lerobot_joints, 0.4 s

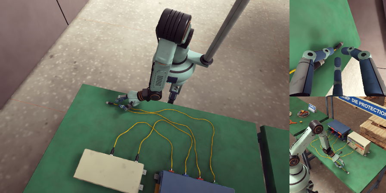R joints 2 39 129 70 -53 55, 430 -206 64, 32 -77 -56, -72 -58 39, 22, tips 0 -19 146, 16 9 146, -16 9 146. Torso joints 305. Base. Camera 755 68 867, -46 -16 -87, -39 92 4
{"j1.pos": 2.0, "j2.pos": 38.9, "j3.pos": 129.2, "j4.pos": 69.8, "j5.pos": -53.4, "j6.pos": 55.1, "grip.pos": 15, "thumb_x.pos": 0.0, "thumb_y.pos": -19.0, "thumb_z.pos": 146.4, "index_x.pos": 16.0, "index_y.pos": 9.4, "index_z.pos": 146.4, "middle_x.pos": -16.2, "middle_y.pos": 9.3, "middle_z.pos": 146.2, "t1.pos": 305.1, "forward.pos": 0.0, "left.pos": 0.0, "turn_left.pos": 0.0}

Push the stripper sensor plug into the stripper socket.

{"j1.pos": 3.0, "j2.pos": 42.1, "j3.pos": 126.3, "j4.pos": 74.0, "j5.pos": -53.8, "j6.pos": 55.5, "grip.pos": 15, "thumb_x.pos": 0.0, "thumb_y.pos": -18.4, "thumb_z.pos": 146.4, "index_x.pos": 15.5, "index_y.pos": 9.4, "index_z.pos": 146.5, "middle_x.pos": -15.6, "middle_y.pos": 9.9, "middle_z.pos": 146.4, "t1.pos": 305.1, "forward.pos": 0.0, "left.pos": 0.0, "turn_left.pos": 0.0}
